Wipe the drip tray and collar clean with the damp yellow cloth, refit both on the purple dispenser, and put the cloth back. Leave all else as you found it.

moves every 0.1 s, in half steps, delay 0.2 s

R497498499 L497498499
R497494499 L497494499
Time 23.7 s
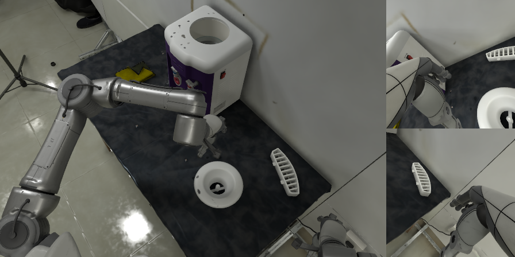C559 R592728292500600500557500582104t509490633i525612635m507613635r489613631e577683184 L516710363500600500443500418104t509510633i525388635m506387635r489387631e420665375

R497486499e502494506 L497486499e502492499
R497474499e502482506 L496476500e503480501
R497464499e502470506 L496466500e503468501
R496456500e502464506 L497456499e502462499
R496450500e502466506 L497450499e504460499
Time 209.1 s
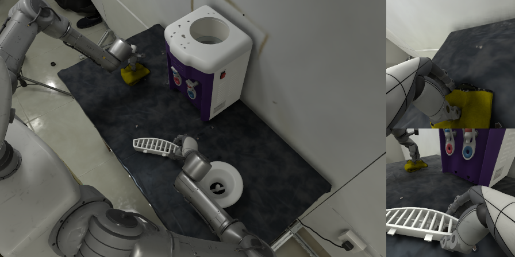C559 R482762383446582518531500595040t514521634i525579636m507576635r489571631e538704271 L431762498500600500503500400030t514477635i525432636m506430636r489433631e371652445

Rt500519496 L499500498i500508499m500506499r500505500
Rt500519496 Lm500505500r500505500
Rt500519496 Li499508499m500506500r500505500
Rt500519496 L499502496i499508499m500506499r500506500
Rt500519496 Li499508499m500507499r500506500
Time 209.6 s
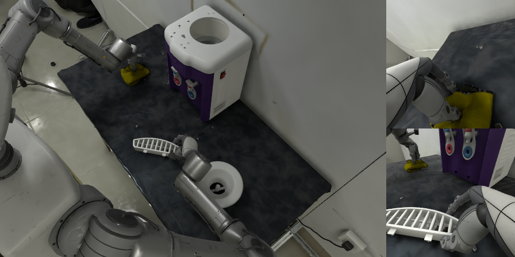C559 R482762383446582518531500595040t514521634i525579636m507576635r489571631e538704271 L431762499500600500503500400025t514478635i526439636m507436636r489440632e371652445

Rt500519496 Li499508498m500507499r500506500
Rt500519496 Li499507498m500507499r500505499
Rt500519496 Li499504499m500508499
Rt500519496 Lt502490499m500503499
Rt500519496 Lt503475495i497511496m499507496
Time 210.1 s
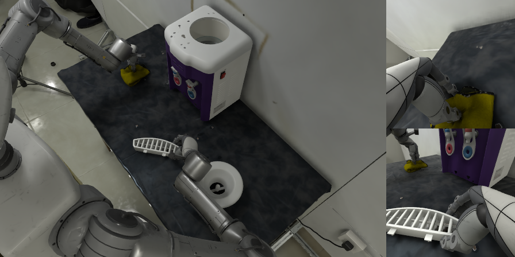C559 R482762383446582518531500595040t514521634i525579636m507576635r489571631e538704271 L431762499500600500503500400022t513481635i526445636m507442637r489448632e371652445

Rt500519496 Lt505462489i495518492m499511494
Rt500519496 L499500498t506455484i494521489m499513493
Rt500519496 Lt505457485m499513494
Rt501519496 Lt505458485m498514493
Rt501519496 L499502498t505458485i493520490
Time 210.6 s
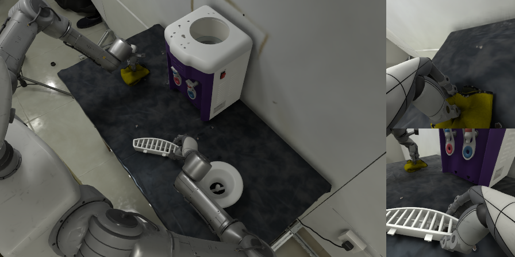C559 R482762383446582518531500595040t514521634i525579636m507576635r489571631e538704271 L431762498500600500503500400014t514474635i526447635m508442636r489448631e371652445

Rt501519496 Lt505458484m497515493
Rt501519496 Lt505458484
Rt501519496 Lt505458484m498516493
Rt501519496 L499498498t505458484
Rt501519496 L500484494t505457484
Rt501519496 L500464489t506457484m495516493
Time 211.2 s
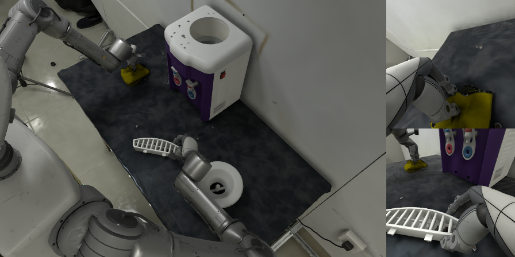C559 R482762383446582518531500595040t514521634i525579636m507576635r489571631e538704271 L431762498500600500503500400013t514474635i526447635m510443637r489448632e370652445

Rt501519496 L499448486t506457483m495516492
Rt501519496 L499440481t506457484
Rt501519496 L501438476t506457484e491454499
Rt501519496 L501440471t506457484
Rt501519496 L501448465498508501500t506456483
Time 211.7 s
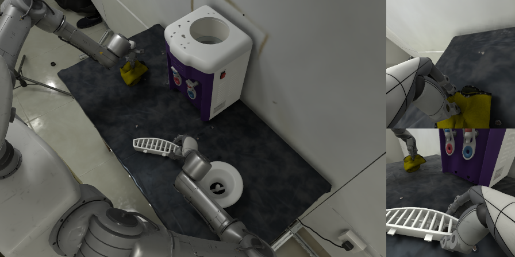C559 R482762383446582518531500595040t514521634i525579636m507576635r489571631e538704271 L431751495500600501503501400012t515473635i526446636m510443638r489448632e366642445

Rt501519496 L500458457498516501500t506456483
Rt501519496 L500466442500530500500t506456483
Rt501519496m499494498 L500472425500544500500t506457483e458478493
Rt501519496 L499478412498552501500t506457483e458478491
Rt501519496 L500484403498556501500t506457483e460484490
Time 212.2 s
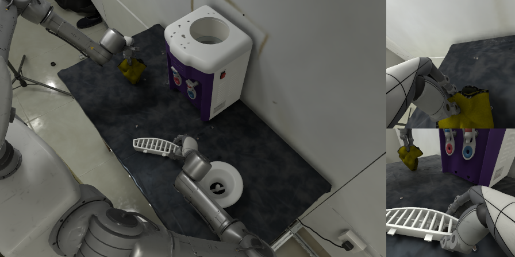C559 R482762383446582518531500595040t514521634i525579636m507576635r489571631e538703271 L431739483500600501486501401011t515472635i526446636m510443638r489448631e356633444

Rt501519496 L501488400498558501500t506457483e453498491
Rt501519496 L503486400498558501500t505457483e449508490
Rt501519496 L501490400497556499500t505458483
Rt501519496 L500494399497556499500t505458483
Rt501519496 L503502393498558501500t505458483
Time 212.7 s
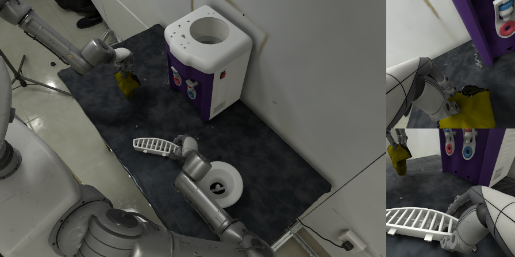C559 R482762383446582518531500595040t514521634i525579636m506576635r489571631e538703271 L432735457500600502439501421010t515471635i526446636m510443638r489448631e344632441

Rt501519496 L501510390496558501500t505458483
Rt501519496 L501514385496558500500t505458483e503512501
Rt501519496 L501516385497558499500t505458483e515512505
Rt501519496 L501520385498556501500t505458483e521520509
Rt501519496 L501520385498556501500t505458483e530526510
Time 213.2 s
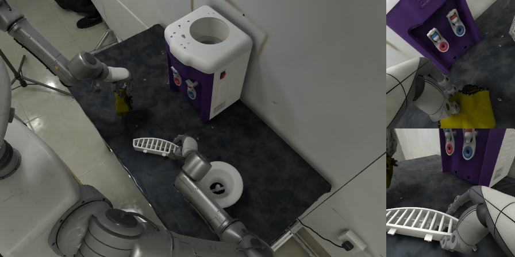C559 R482762383446582518531500595040t514521634i525579636m506576635r489571631e538704271 L433737428500600501408501462010t515471635i526446636m510444637r489448631e342635441

Rt501519496 L502518392498554501500t505458483e541520511
Rt501519496r500497499 L502518402496550501500t505459483
Rt501519496 L501514422496540501500t505459483
Rt501519496 L498510442498530501500t505459483
Rt501519496 L497506467498518501500t505459483
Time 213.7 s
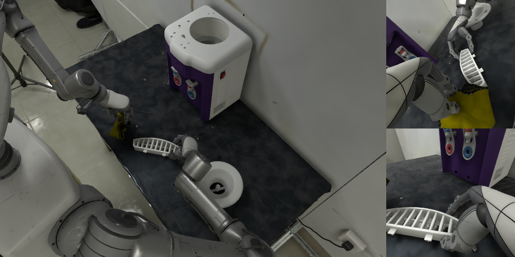C559 R482762383446582518531500595040t514521634i525579636m506576635r489571631e538703271 L434741400500600501400500508009t515471635i526446636m510444637r489448631e351640444

Rt500519496 L499502486t505459483
Rt500519496 Lt505459483
Rt500519496 Lt505459483
Rt500519496 L499498498500502500500t505459483
Rt500519496 Lt505459483
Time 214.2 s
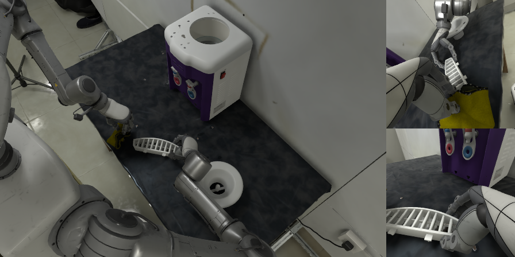C559 R482762383446582518531500595040t514521634i525579636m506576635r488571631e538703271 L433742394500600500402500518009t515471635i526446636m510444637r489449631e353642444

Rt500519496 Lt505459483
Rt500519496 L499500498500502500500t505459483
Rt500519496 Lt505459483
Rt500519496 L501504497t505459483
Rt500519496 L509516496500502500500t505459483
Rt500519496 L521528494t505459483
Rt500519496 L538528491t505459483
Rt500519496 L545524488500502500500t505459483
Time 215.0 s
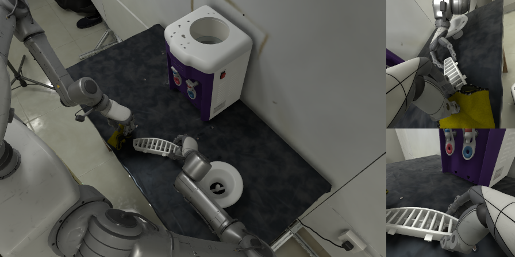C559 R482762383446582518531500595040t514521634i525579636m506576635r488571631e538703271 L436746394500600500402500519009t515471635i526446636m510444637r489449631e357645445

Rt500519496 L540516488t505459483
Rt500519496 L531506492t505459483
Rt500519496m501495498 Lt505459483e522500500
Rt500519496 L501498497t505459483
Rt500519496 Lt505459483
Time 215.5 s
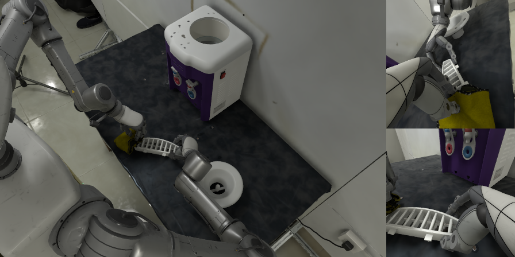C559 R482762383446582518531500595040t514521634i525579636m507576635r488571631e538703271 L445750392499600500402499519009t515471635i526446636m510444637r489449631e367650445

Rt500519496 Lt505459483
Rt500519496 Lt505459483
Rt500519496 Lt505459483
Rt500519496 Lt505459483
Rt500519496 L497500499t505459483
Rt500519496 Lt505459483
Rt500519496 Lt505459483
Rt500519496 Lt505459483
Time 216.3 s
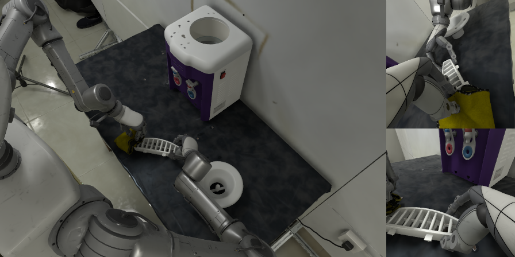C559 R482762383446582518531500595040t514521634i525579636m507576635r488571631e538703271 L445750392500600500402500519009t515471635i526446636m510444637r489449631e367650445

Rt500519496 Lt505459483
Rt500519496 L503498497503502507500t505459483
Rt500519496 L508500493504502520500t505459483
Rt500519496 L515500490506502532500t505459483
Rt500519496 L520500490511502543500t505458483e655418472
Rt500519496 L519502488511500549500t505458483e663420454
Rt500519496 L517502489510500548500t505458483e653428441
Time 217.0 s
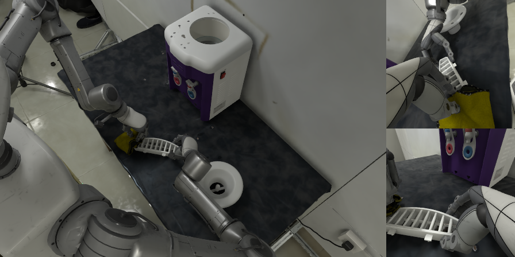C559 R482762383446582518531500595040t514521634i525579636m507576635r489571631e538704271 L446751391483598503404482520009t515471635i526447635m509445637r489449631e390638443

Rt500519496m499495499 L513498490511502539500t506457483e621444443
Rt500519496 L510498492509500529500t506457483e588466452
Rt500519496 L505498496505500517500t506457483e552482468
Rt500519496 Lt506457482
Rt500519496 L497498499t506457482
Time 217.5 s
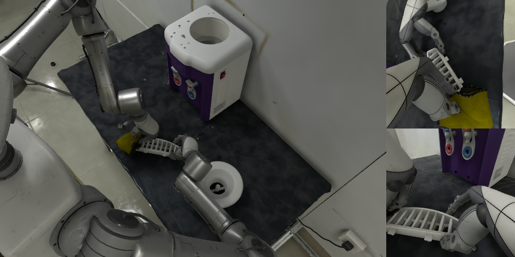C559 R482762383446582518531500595040t514521634i525579636m506576635r488571631e538704271 L449751389450586510416449517009t515472635i526448635m509445636r489449631e417626432

Rt500519496 Lt506457482
Rt500519496 Lt506457482
Rt500519496 L497500499501500502500t506457482
Rt500519496 Lt506457482
Rt500519496 Lt506457482
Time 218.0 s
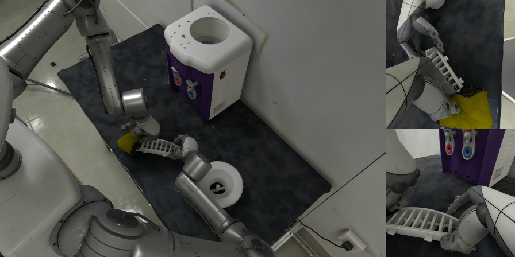C559 R482762383446582518531500595040t514521634i525579636m506576635r488571631e538704271 L449751389449585510416448517009t515472635i525448635m509445636r489449631e417626431

Rt500519496 L501498497t506457482
Rt500519496 L507500491501498502500t506457482
Rt500519496 L511502485t506457482e513512495
Rt500519496 L506508489t506457482e501524504
Rt500519496 L501514497t506457482e495528509
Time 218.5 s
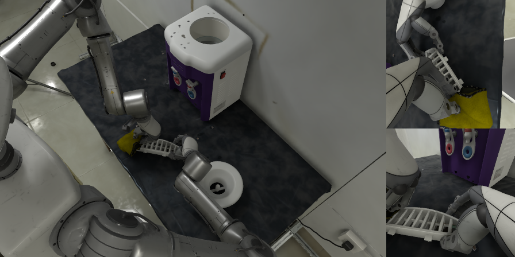C559 R482762383446582518531500595040t514521634i525579636m506576635r488571631e538704271 L451752387448585510417447516009t515472635i525448635m509445636r489449631e419627430

Rt500519496 L496516501t506457482e491530510
Rt500519496 L496514500t506457482e494526507
Rt500519496 L497508499t506457482
Rt500519496 Lt506457482
Rt500519496 Lt506457482
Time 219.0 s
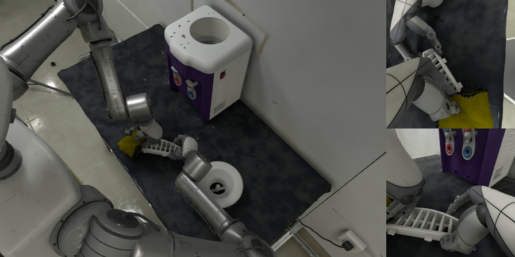C559 R482762383446582518531500595040t514521634i525579636m506576635r488571631e538704271 L451755387448585510417447516009t515472635i525448635m509446636r489449631e417634433

Rt500519496 Lt506457482
Rt500519496 Lt506457482
Rt500519496 Lt506457482
Rt500519496 Lt506457482
Rt500519496 Lt506457482
Rt500519496 L496502501t506457482
Rt500519496 L498502505t506457482
Rt500519496 L498502512t506457482
Rt500519496 L500502515t506457482
Rt500519496i498488498 L498502512t506457482
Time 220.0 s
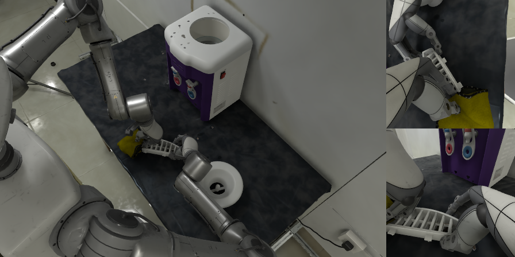C559 R482762383446582518531500595040t514521634i525579636m506576635r488571631e538704271 L451755388448585510417447516009t515472635i525448635m509446636r489449631e417633433

Rt500519496 L495502498t506457482
Rt500519496 L494502485t506457482
Rt500519496 L493504481t506457482
Rt500520496 L494504485t506457482
Rt500520496 L497502497t506457482
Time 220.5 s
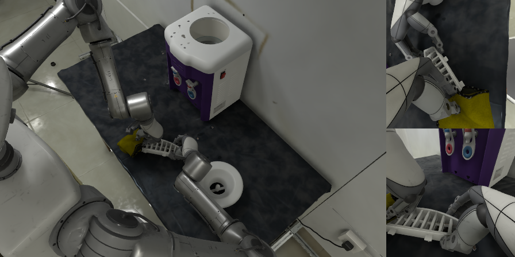C559 R482762383446582518531500595040t514521634i525579636m506576635r488571631e538704271 L451755388448585510417447516009t515472635i525448635m509446636r489449631e417634433

Rt500519496 L497502510t506456482
Rt500519496 L500502517t506457482
Rt500519496 L500502515t506457482
Rt499519496 L496504501t506456482
Rt499519496 L494502490t506456482
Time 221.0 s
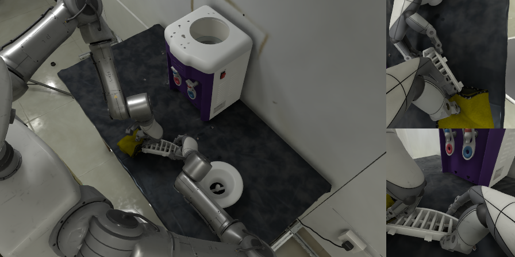C559 R482762383446582518531500595040t514521634i524579636m506576635r488571631e538704271 L452756389448585510417447516009t515472635i525448635m509446636r489449631e417634433

Rt499519496 L493502481t506456482
Rt499520496i499489498 L493504483t506456482
Rt499520496 L497502497t506456482
Rt499519496 L498502512t506456482
Rt499519496 L500504517t506456482
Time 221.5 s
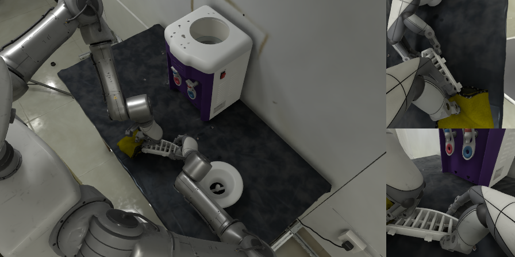C559 R482762383446582518531500595040t514521634i525579636m506576635r488571631e538704271 L451756387447584511417446516008t515472635i525449635m509446636r489449631e417635433

Rt499519496 L500504515t506456482
Rt499519496 L498502505t506456482
Rt499519496 L495502493t506456482
Rt499519496 L493504488t506456482
Rt499519496 L493504488t506456482
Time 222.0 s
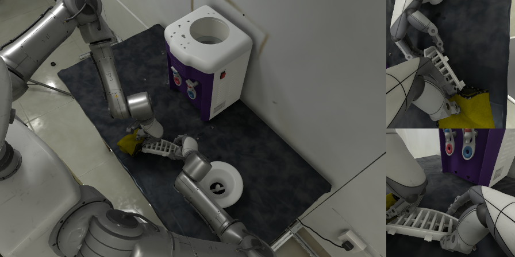C559 R482762383446582518531500595040t514521634i525579636m506576635r488571631e538704271 L452756389447584510417446516008t515472635i525449635m509446636r489449631e416634433

Rt499520496 L494502491t506456482
Rt499520496 Lt506456482
Rt499519496 Lt506456482
Rt499519496 L497504497t506456482
Rt499519496 L497492499t506456482
Rt499519496 L494474500t506456482
